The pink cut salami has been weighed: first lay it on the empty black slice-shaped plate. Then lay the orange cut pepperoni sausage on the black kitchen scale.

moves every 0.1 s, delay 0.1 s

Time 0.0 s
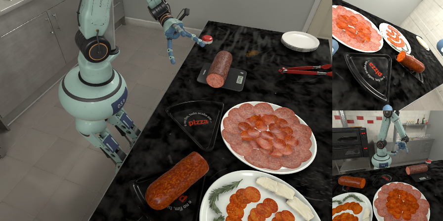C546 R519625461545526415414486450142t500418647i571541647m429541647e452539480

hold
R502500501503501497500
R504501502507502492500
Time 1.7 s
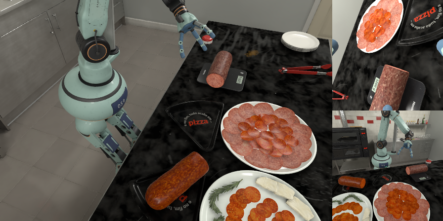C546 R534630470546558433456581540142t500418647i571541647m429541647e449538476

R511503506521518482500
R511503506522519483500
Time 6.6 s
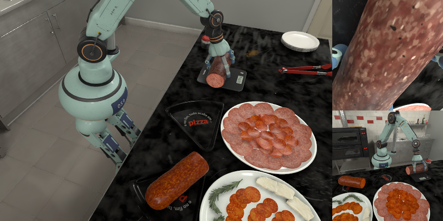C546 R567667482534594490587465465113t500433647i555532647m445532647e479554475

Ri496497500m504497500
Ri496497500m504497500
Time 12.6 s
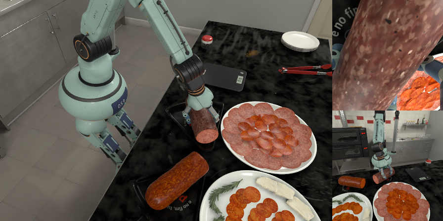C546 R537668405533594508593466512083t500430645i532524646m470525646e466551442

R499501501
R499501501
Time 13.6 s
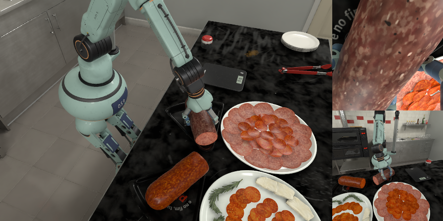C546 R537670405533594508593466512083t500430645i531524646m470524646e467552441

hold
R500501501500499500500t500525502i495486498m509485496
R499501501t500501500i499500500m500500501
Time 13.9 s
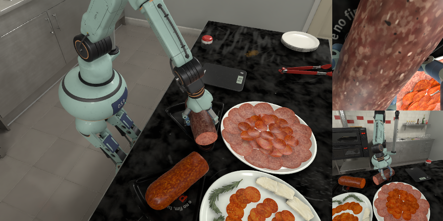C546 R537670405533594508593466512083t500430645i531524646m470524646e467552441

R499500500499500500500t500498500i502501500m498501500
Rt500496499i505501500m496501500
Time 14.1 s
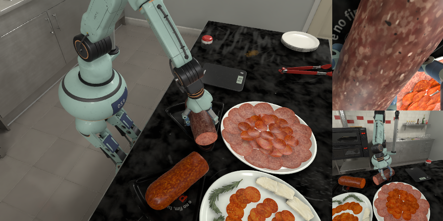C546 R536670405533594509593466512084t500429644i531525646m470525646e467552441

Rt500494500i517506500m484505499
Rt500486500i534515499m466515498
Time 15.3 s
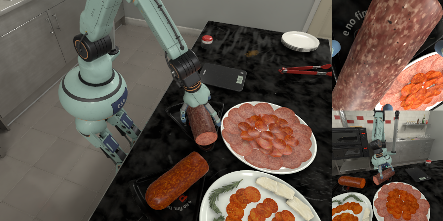C546 R533661404533594508593466512141t500421646i568539646m432540647e461548445

R478465478500513500500
R478474469499516500500
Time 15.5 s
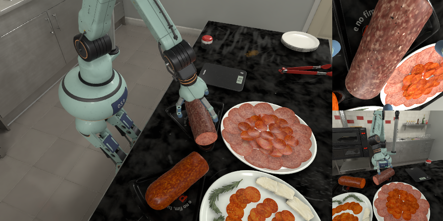C546 R528652401534594506594466507142t500421646i568540646m432540647e455544448

R480484464499518500500
R483491463499518501500
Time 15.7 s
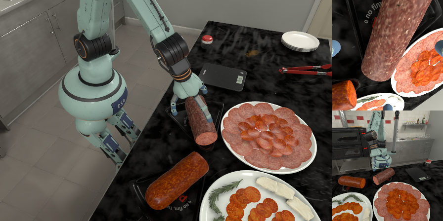C546 R523646395535594501594465496142t500421646i568540646m432540647e452542449

R484495464499518501500
R484497464499518500500
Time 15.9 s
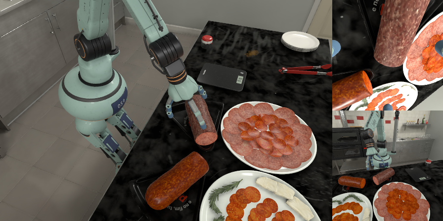C546 R519643386534594496592466483142t500421646i568540646m432540647e451542448

R485498465499518500500
R485498465499518500500
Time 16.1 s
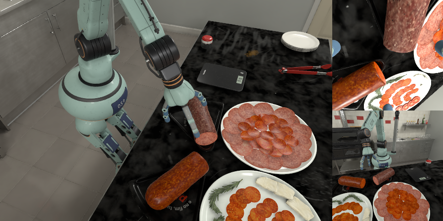C546 R516643378533594491589465471142t500421646i568540646m432540647e450543446

R485498464499517500500
R485499463499518500500
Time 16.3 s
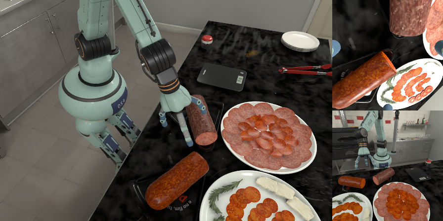C546 R512642370532594486584465459142t500421646i568540646m432540647e450544443

R484501461498518500500
R484503459498517500500
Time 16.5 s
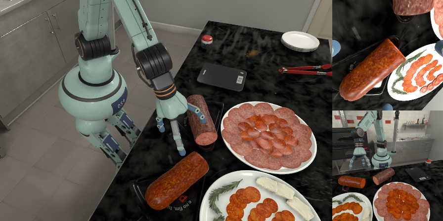C546 R509642362530594482578465448142t500421646i568540646m432540647e451545440

R487508461499516500500
R490514466499513500500
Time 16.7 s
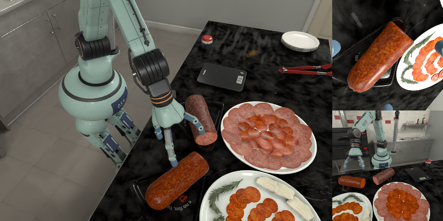C546 R506642353527593477570464439142t500421646i568540646m432540647e451547436

R495517474499509500500
R499518484499505500500
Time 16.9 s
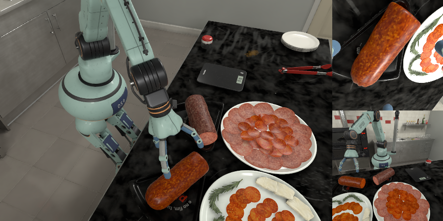C546 R503645345525593475564464432142t500421646i568540646m432540647e453550431

R501514494499502500500
R501507499499501500500
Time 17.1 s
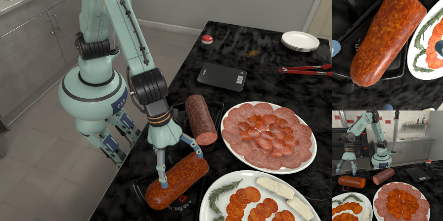C546 R503649341524593473561464429142t500421646i568540646m432540647e454552428

hold
hold
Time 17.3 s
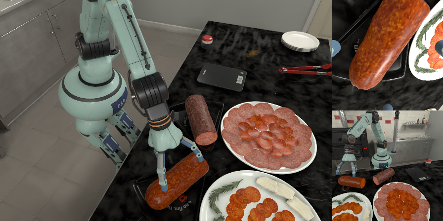C546 R503651341524593473560464429142t500421646i568540646m432540647e455553427

R502512495501500499500t500505500i496497500m504497500
R504524491t500509503i488493504m512493504
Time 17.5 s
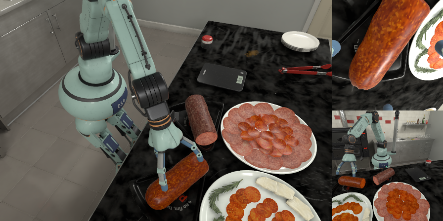C546 R503651341524593472560464429142t500421646i568540646m432540647e455553427

R506530490501501499500t500504500i496498500m503498500
R507530491501501499500t500511502i484491503m516491503
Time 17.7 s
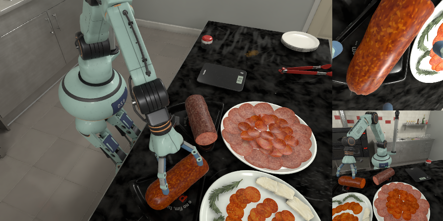C546 R504656339524593473560464428132t500426647i564537647m436537647e456556424

R507526493t500498498i503502498m497502498
R506521494t500510501i486492501m514492501
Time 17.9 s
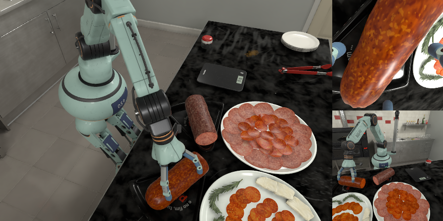C546 R506663337525593474559464427123t500429648i559534648m440535648e458560420

R504515496t500494499i508505498m492505498
R503511497m493504498
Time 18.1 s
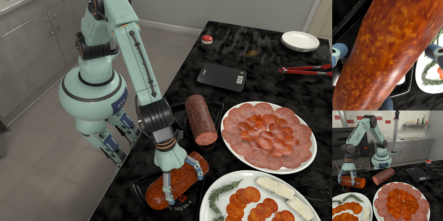C546 R507668335525593474559464427118t500431647i557533648m443533649e460563417

R501506499
R500502500
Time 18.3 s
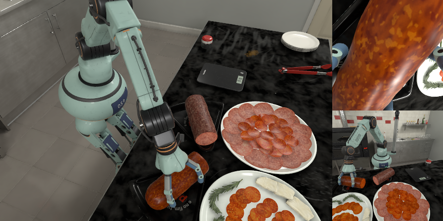C546 R508670335525593474559464428122t500429648i559534648m441534648e460564416

Rt500499499
hold
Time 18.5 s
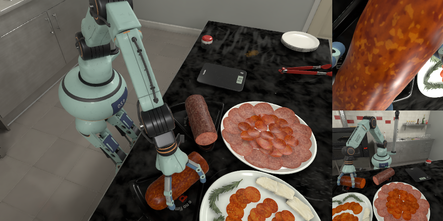C546 R508671335525593474559464428130t500427647i563537647m437537647e461565416

Rt500508500i497498500m504497500
Rt500507500
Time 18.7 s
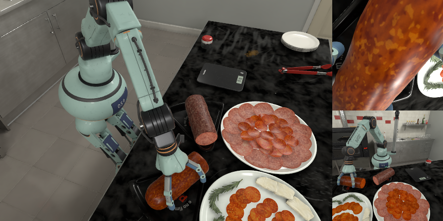C546 R508671335525593474559464428131t500426647i563537647m437537647e461565416

Rt500505500i497498500m504497500
Rt500501500i497498500m504498500
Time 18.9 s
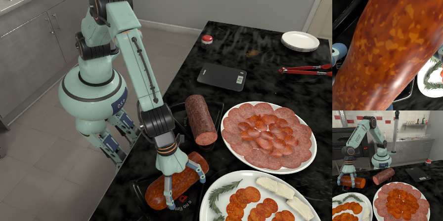C546 R508671335525593474559464428123t500432647i561535647m439535647e461565416

Ri497498500m504498500
Rt500501500i497498500m504498500
Rt500502500i497498500m504498500
Rt500503500i497498500m504498500
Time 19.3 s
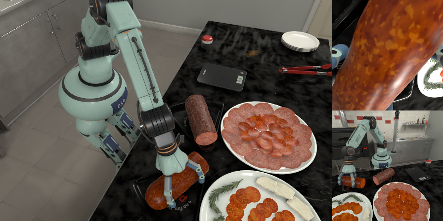C546 R508671335525593474559464428116t500433647i557533647m444532647e460565416

Rt500503500i497498500m504497500
Rt500503500i496498500m504497500
Rt500498500m504497500
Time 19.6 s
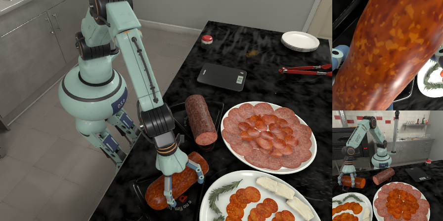C546 R508671335525593474559464428110t500435647i555532647m447531647e460565416

Rt500498500i496498500m505498500
Ri496498500m505498500
Ri496498500m505497500
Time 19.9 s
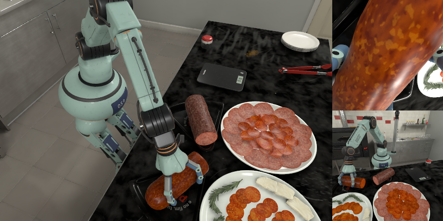C546 R508671335525593474559464428105t500434647i551530647m451529646e460565416

Ri496498500m504497500
Ri496498500m504497500
Ri496497500m504497500
Ri496497500m504497500
Ri496497500m504497500
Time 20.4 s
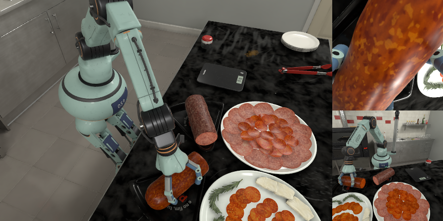C546 R508671335525593474559464428100t500433647i546527647m454527646e461565416

hold
Ri496497500m500499500
hold
hold
Ri496497500
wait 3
Rt500514500i492494499m509494500
Rt500530499i474484494m527483495
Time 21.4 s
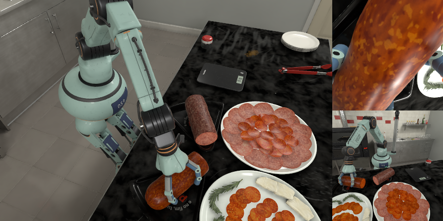C546 R508671335525593474559464428099t500433647i544527647m454528646e461565416

Rt500542494i459475484m541475485
Rt500544492i459472481m542472481
